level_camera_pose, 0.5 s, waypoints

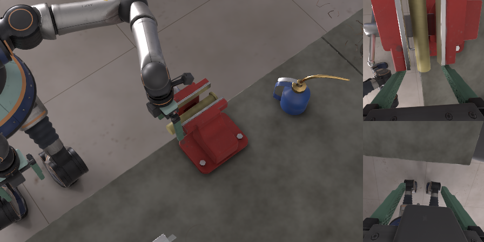R -417 1233 444, 0 100 0, -80 0 -60, 80. L -70 1340 653, 11 99 -10, 60 -15 -79, 80. Camera 2232, -3 90 45, 100 3 0
R396808361500600500420500440080 L483835413511599490560485421080

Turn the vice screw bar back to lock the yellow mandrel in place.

L479815425511597476562475426080
